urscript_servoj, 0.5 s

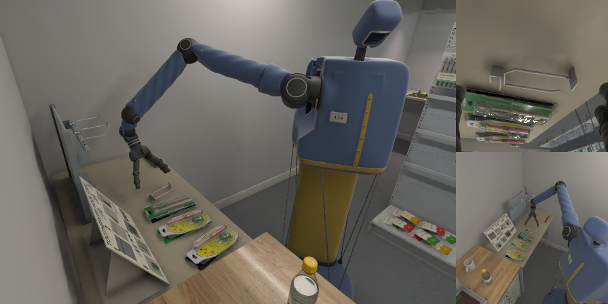R joints 27 111 -79 84 -36 57 -79, 276 -896 909, 17 54 -82, -93 36 4, 152, tips 0 -92 177, 15 90 178, -15 90 178. Torso joints 749. Base. Camera 1246 -245 1582, -87 -23 -43, -26 96 2
servoj([0.4637, 1.9342, -1.3851, 1.4706, -0.6197, 0.9931, -1.3781])
rq_move(0)
set_thumb([0.000, -0.092, 0.177])
set_index([0.015, 0.090, 0.178])
set_middle([-0.015, 0.090, 0.178])
set_torso([0.749])
set_base([0.000, 0.000, 0.0000])

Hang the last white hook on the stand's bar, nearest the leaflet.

servoj([0.4913, 1.9145, -1.4214, 1.4827, -0.5884, 0.9609, -1.3496])
set_middle([-0.015, 0.090, 0.179])
set_base([0.000, 0.000, -0.0003])
